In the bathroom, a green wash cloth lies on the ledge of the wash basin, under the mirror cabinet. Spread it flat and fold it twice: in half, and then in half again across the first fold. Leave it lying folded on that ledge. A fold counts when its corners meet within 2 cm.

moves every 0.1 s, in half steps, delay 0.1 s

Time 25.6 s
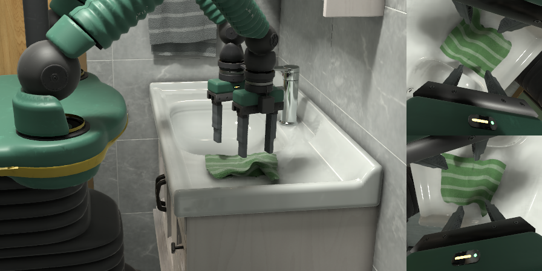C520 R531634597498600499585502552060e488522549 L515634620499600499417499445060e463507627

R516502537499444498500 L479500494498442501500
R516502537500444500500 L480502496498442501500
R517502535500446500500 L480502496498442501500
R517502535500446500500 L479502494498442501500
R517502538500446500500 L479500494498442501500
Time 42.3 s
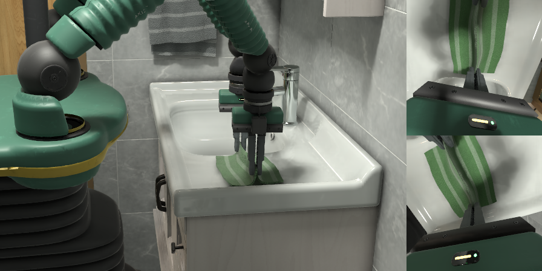C520 R529642586500600500600500502005e487520547 L523642624500600500400500498005e471515628

hold
R494472505 L494472505
R485448513500498503500 L488448513500498503500
R467434520498496507500 L472434522501496507500
R452436524499494511500 L456436525499494511500
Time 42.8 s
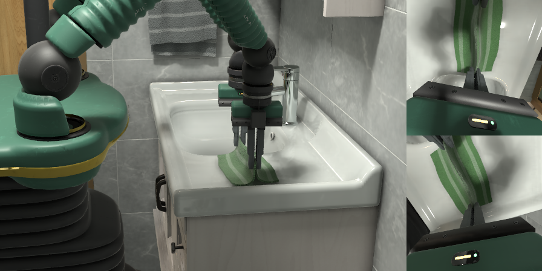C520 R527636588499600500600501503005e484516546 L521635626498600500400498497005e466510629

R437450523499492517500 L439450524497492515500
R425468523499490520500 L427468523497492518500
R419480523497490518500 L421482521500490518500
R418486521499490517500 L419486520499490517500
R428490518501492513500 L428490518499494514500
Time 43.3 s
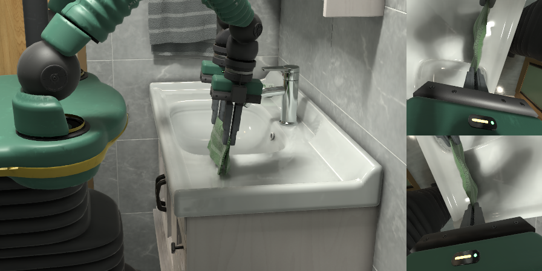C520 R509626595485599498598515510005e479512547 L504626633486599498402485490005e457503632

R447494512499496508500 L447494515501496510500e490492498
R491508511500498506500 L492508509
R536524508 L538522507500498503500
R568538508 L565538507
R573546508 L572546509
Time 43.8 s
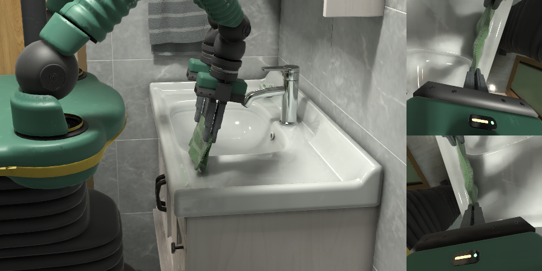C520 R506629598479598497597521513005e484517550 L501629636480598497403479487005e462508633

R569550506 L568550508
R563552506 L563552506
R553550507 L555550505
R545546503500500497515 L546544505502500499515
R537526503 L535526504
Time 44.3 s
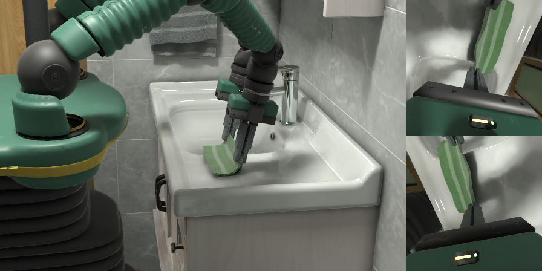C520 R523643600479598497597521513006e493534554 L518643639479598497403479487005e476524636

R531506502502500499525 L528506502500500497528
R528494502 L528494502
R528494502502500499514 L531494502502500499514
R532496504 L534496502
R531498502 L531496502
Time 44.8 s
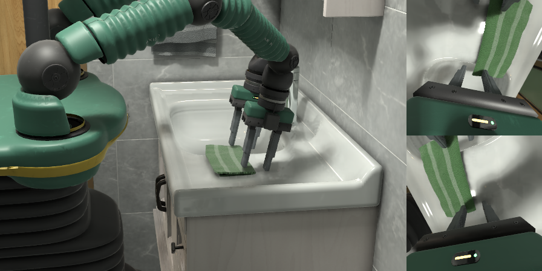C520 R532645602479598497597521513048e496542556 L527645640479598498403479487048e480530636

R518496500 L517496501
L504496499
hold
hold
hold
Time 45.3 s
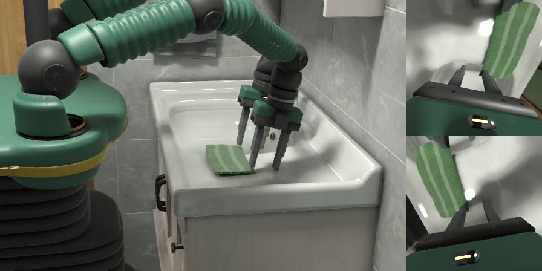C520 R535645602480598497597521513048e496544556 L530645640480598498403479487048e481532636

R499472496 L499488498500500500503
R496446490 L498478501
R491428463500502500500 L494466502500498500500
R485430434499506498532 L490460504498492501500
R482446409497522497500 L485460505493472504500
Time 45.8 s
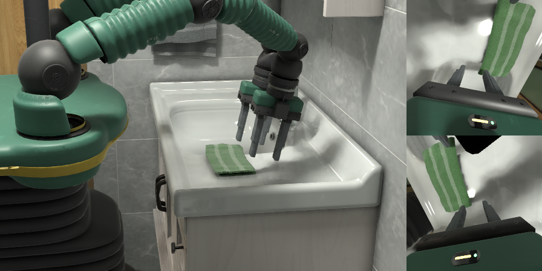C520 R535634597480598498597520512048e494531550 L530640641479598497403479486051e479528636

R480466398496536495500 L480466507488454508500
R481478402496544495500 L477474510488444510500
R483482414495546494500 L475482511486442512500
R484484421496546493500 L474488509485442510500
R485486425496546493500 L472492508487442509500
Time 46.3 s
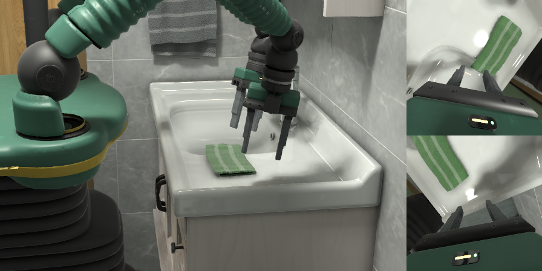C520 R530627573485599501596514477079e485513536 L524634644478595477420469448051e475526644

R485486428495546494500 L472494508487442509500
R485486431495546494500 L474494507485442510500
R487484430496546493500 L475496508485442510500
R485484428496544493500 L474496509488442510500
R484484424496546493500 L471496509488442510500
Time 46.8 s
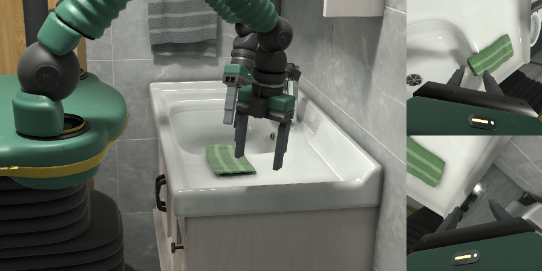C520 R527624555493600502579507439080e475503529 L518633646488589456461455420051e468523653

R484484421496544493500 L470496508487442509500e473484521
R485484418496542495500 L470496508487446509500
R485484418496538495500 L471494509488452508500
R488486434497528497500 L477496507491466505500
R490490455497516497500 L483496504495480504500
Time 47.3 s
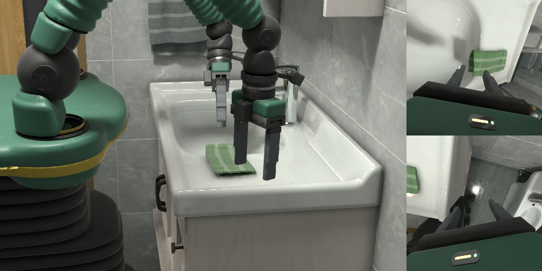C520 R523620534499600501550501414080e467497524 L511633649505583444506444417051e461519658

R496494477
hold
R499498498
hold
L496500498496500498511
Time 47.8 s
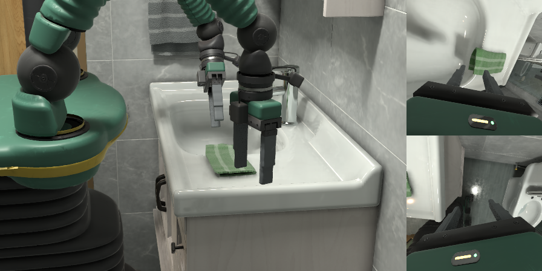C520 R522619530500600500546500411080e466497524 L509633649507582443511443419051e460519658

L496518495482500497500
L498538491466500495500
L498548489454500492500
L495546485448500492500
L498542470455498494500
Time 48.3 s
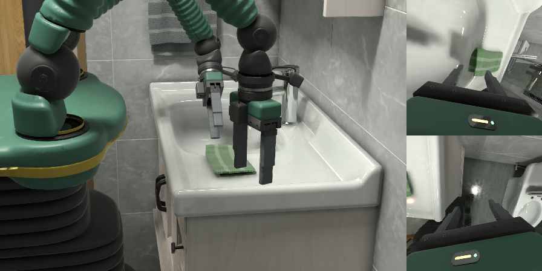C520 R522619530500600500547500412080e466497524 L509641647510564424508423437062e462540673

L502536451469498495500
L506522439483500496500
L504506441496500498472
L501496465
L501492492500498500460
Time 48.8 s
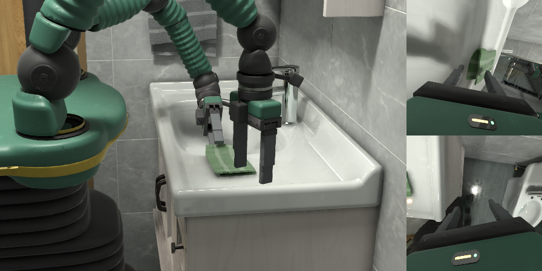C520 R522619530500600500547500412080e466497524 L510648635512547412506412454045e464550675

L498492507
L495490510500500500490
L495492507502500499494
L498496501500500500494
L500496497500500500494
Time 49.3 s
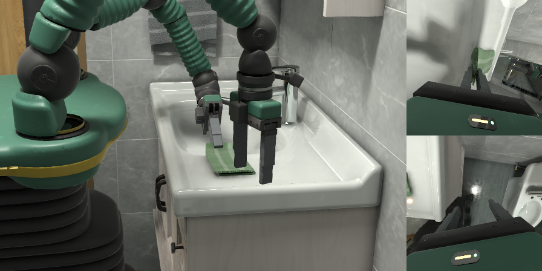C520 R522619530500600500547500412080e466497524 L509646636512546412506411454008e463549676

hold
hold
R499498498
hold
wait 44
L500482494517500504500
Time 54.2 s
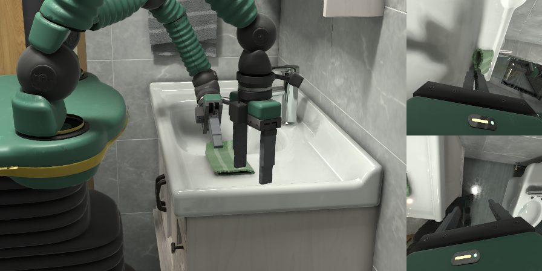C520 R522619530500600500547500412080e466497524 L510646636512546412506411454007e463549676

L502462490534500505500
L501454483542500506500
L500456476545502506500
L502460475548502506500
L503466473548500506500
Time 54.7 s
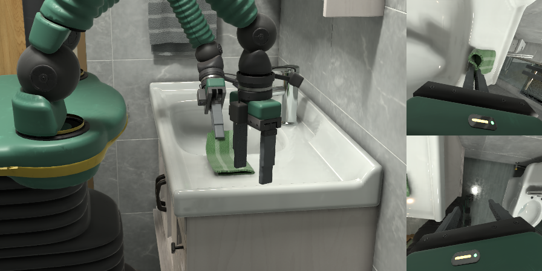C520 R522619530500600499547500412080e466497524 L510636632509575434510434426006e462521659

L504472470546500508500
L502474466548502509500
L503478463549502508500
L504480459548500506500
L505484456541500504500
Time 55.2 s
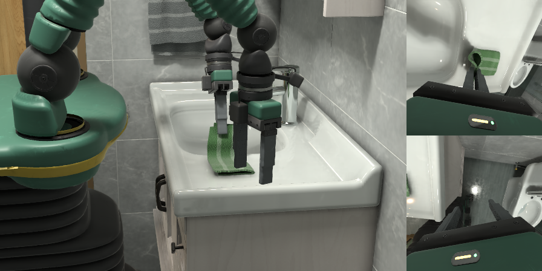C520 R522619530500600500547500412080e466497524 L512631623503596472513472405006e460505631

L504488459532500504500
L502492475520500504500
hold
hold
hold
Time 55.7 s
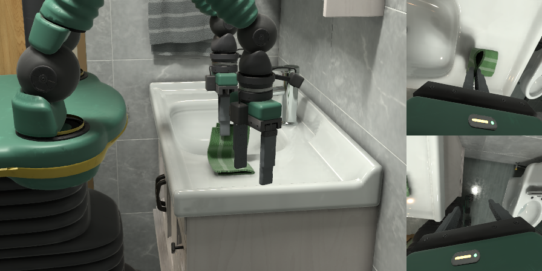C520 R522619530500600500547500412080e466497524 L512629617501599487513487402006e459504620

hold
hold
hold
Le500502521
Le499502541
Le498502547
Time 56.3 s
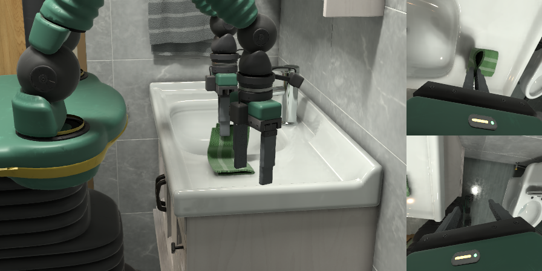C520 R522619530500600500547500412080e465497524 L512629617501599487513487402006e459504624

Le498504547
Le498508547
L499498498e498510547
Le498510547
L499502490506500500500e507510520
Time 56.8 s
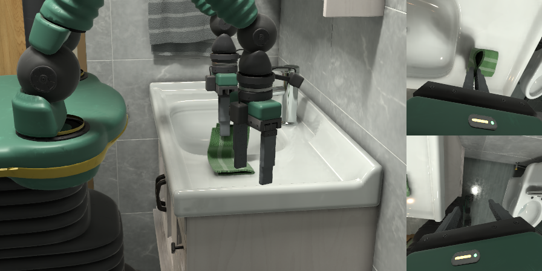C520 R522619530500600500547500412080e465497524 L512629617501599487513487402006e458505636

L502508475515500503500e520506474
L503512461525500502500e529508435
L501514459531500502500
L501516462535502504500
L502516466535502504500
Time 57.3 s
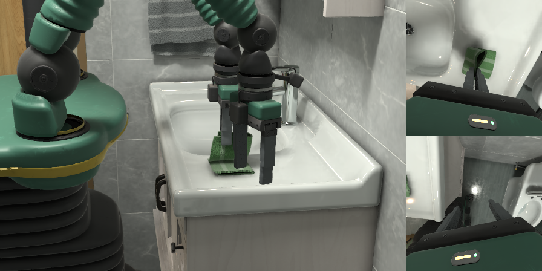C520 R522619530500600500547500412080e465497524 L513633609498600509513509401006e465508622

L502520469535500504500
L501522470534500502500
L501526470531500502500
L500528473528500502500
L500524476523500502514
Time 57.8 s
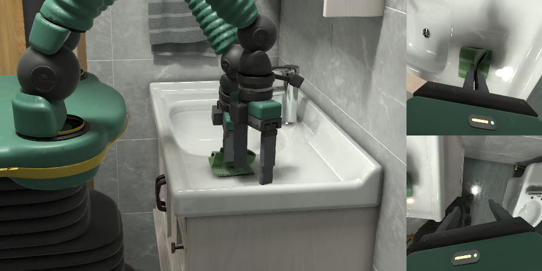C520 R522619530500600500547500412080e465497524 L514640601495593538512538408006e472519601

L500512479e514528477
L500506482503502500523
L500502482
L499502477497500500504
L502498475e507512496
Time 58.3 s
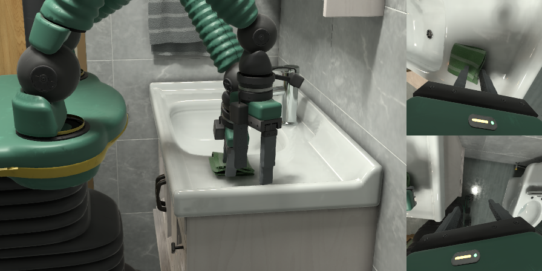C520 R522619530500600500547500412080e465497524 L515643595495590542512543410036e474524597

L501496480e507510502
hold
L499498498
hold
hold
hold
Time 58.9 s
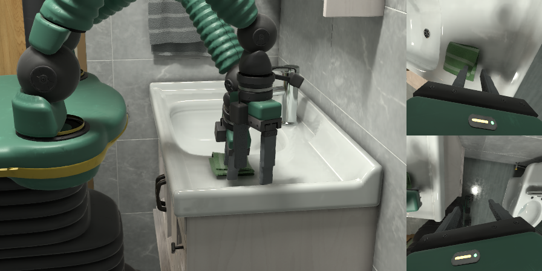C520 R522619530500600500547500412080e465497524 L515643592495591542512542410036e475525597

L497498503
L497498505
hold
hold
hold
L499472493
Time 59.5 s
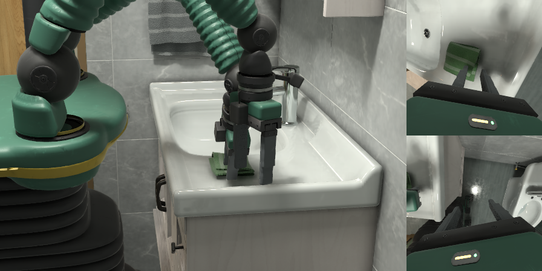C520 R522619530500600500547500412080e465497524 L515643592495591542512542410036e475525597

L499446487497500500540
L491432489485500497540
L480432496473500497540
L471440504468500496540
L467448510465500496500
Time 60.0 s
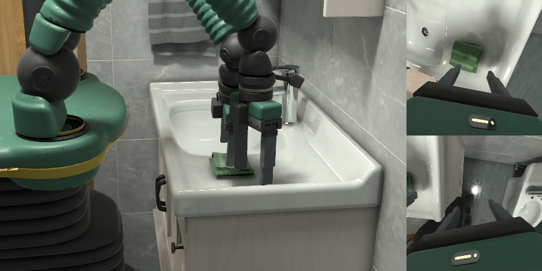C520 R522619530500600500547500412080e465497524 L512628590497596527513527404089e466510606

L462454514465500496500
L459456514468498496500
L464464513475498498500
L472472511483500499500
L484484506
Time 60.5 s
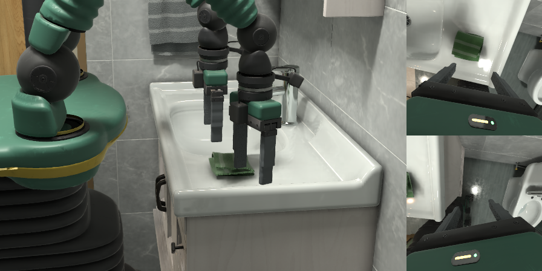C520 R522619530500600500547500412080e466497524 L503618593501600502513502401100e451498619

hold
L497498500498500501500
hold
hold
hold
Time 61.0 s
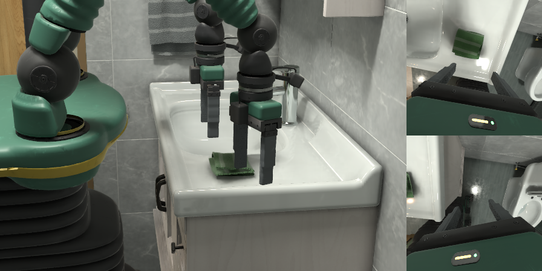C520 R522619530500600500547500412080e466497524 L503618594500600500513500401100e450498620

hold
hold
hold
hold
hold
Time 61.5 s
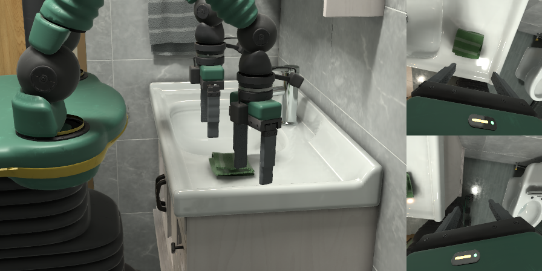C520 R522619530500600500547500412080e466497524 L503618594500600500513500401100e450498620

hold
hold
hold
hold
hold
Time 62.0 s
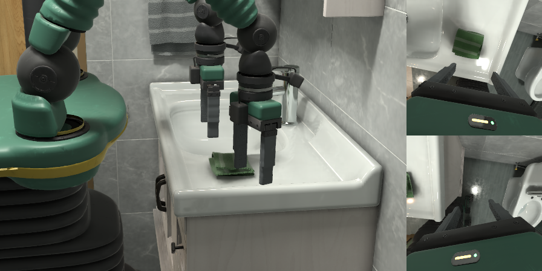C520 R522619530500600500547500412080e466497524 L503618594500600500513500401100e450498620

done
